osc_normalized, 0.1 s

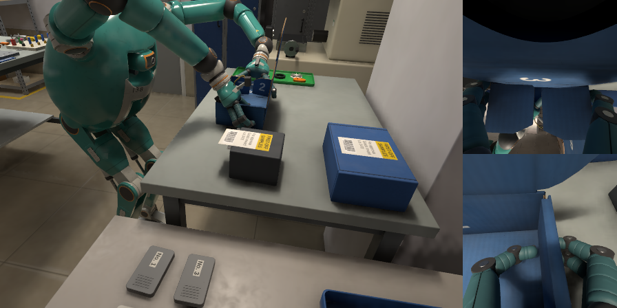R 618 -130 859, 65 5 -76, 10 -99 2, 12, tips 0 -12 127, 12 17 130, -12 17 130. L 550 72 882, 7 -84 -53, 100 8 0, 126, tips 0 85 139, 12 -83 141, -12 -86 140. Base. Camera 822 -882 1246, -28 79 -54, 93 35 3

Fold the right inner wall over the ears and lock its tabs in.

[0.000, 0.000, 0.000, 0.000, 0.000, 0.000, 0.82, 0.000, 0.000, 0.000, 0.000, 0.000, 0.000, 0.000, 0.000, 0.000, 0.000, 0.000, 0.000, 0.000, 0.000, 0.000, -1.00, 0.000, 0.000, 0.000, 0.000, 0.000, 0.000, 0.000, 0.000, 0.000, 0.000, 0.000, 0.000]
